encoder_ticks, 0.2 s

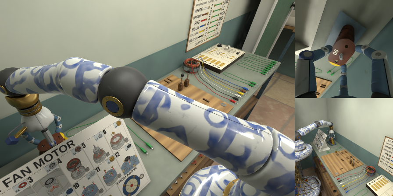R joints -13 68 5 38 -5 73 26, 691 161 129, 2 1 -100, 98 -18 1, 65, tips 0 -41 147, 35 20 146, -35 19 146. Torso joints 586. Base. Camera 204 247 632, 44 -62 -65, -81 -58 0
1905,2824,2105,2483,1996,2874,2342,65,0,-41,147,35,20,146,-35,19,146,586,0,0,2048

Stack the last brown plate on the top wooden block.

1905,2826,2105,2483,1996,2871,2342,50,0,-35,146,31,16,145,-31,15,145,586,0,0,2048
